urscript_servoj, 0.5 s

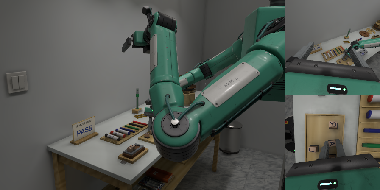R joints 50 45 -78 91 -100 56 -47, 562 -191 883, 2 41 -91, 100 -7 -1, 21. L joints 49 37 -32 131 -124 69 16, 555 80 1336, 62 -68 -39, -76 -65 -6, 110. Torso joints 815. Camera 263 947 1377, 29 -93 -24, -95 -30 1
servoj([0.8755, 0.7881, -1.3661, 1.5801, -1.7408, 0.9762, -0.8258]) # right
rq_move(207) # right
servoj([0.8540, 0.6510, -0.5585, 2.2894, -2.1672, 1.2066, 0.2873]) # left
rq_move(0) # left
set_torso([0.815])

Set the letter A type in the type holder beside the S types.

servoj([0.9365, 0.7993, -1.3455, 1.6792, -1.7514, 1.0488, -0.7063]) # right
rq_move(219) # right
